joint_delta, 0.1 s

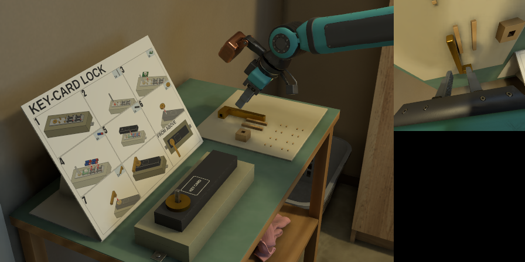R joints 13 -1 110 7 39 -12, 730 -141 58, 53 -5 -85, 10 100 0, 32. Camera 322 1074 701, 36 -79 -50, -92 -40 -2

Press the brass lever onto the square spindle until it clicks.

R500500507504483496494
